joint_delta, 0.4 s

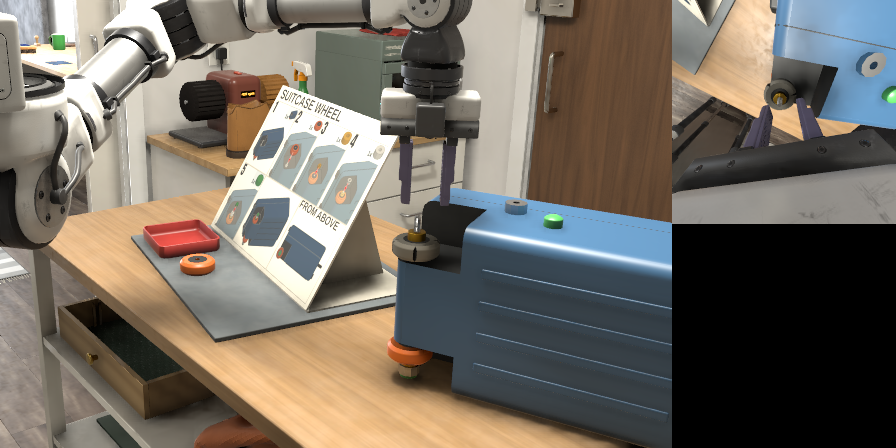R joints -39 112 79 105 66 94 -115, 680 -142 246, 0 0 -100, 72 -69 1, 35. Torso joints 687. Camera 17 -795 519, 59 74 -32, 78 -62 2

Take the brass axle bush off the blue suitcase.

R490470527542530472482499 T499
